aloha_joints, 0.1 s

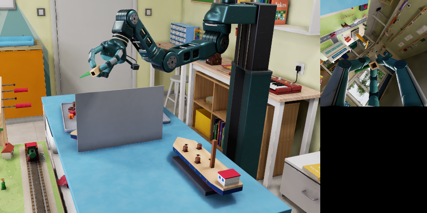R joints -32 76 63 9 -108 -26, 646 450 363, 49 81 -32, 4 35 94, 19, tips 0 -19 152, 15 9 151, -15 9 152. Torso joints 541. Base. Camera 690 1544 624, -21 -92 -34, -98 21 3
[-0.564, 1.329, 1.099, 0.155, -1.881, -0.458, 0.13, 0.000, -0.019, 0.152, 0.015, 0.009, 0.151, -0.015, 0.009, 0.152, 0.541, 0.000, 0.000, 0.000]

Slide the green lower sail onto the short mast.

[-0.656, 1.363, 1.077, 0.073, -1.873, -0.714, 0.03, 0.000, -0.011, 0.148, 0.011, 0.003, 0.148, -0.009, 0.002, 0.148, 0.541, 0.000, 0.000, 0.000]
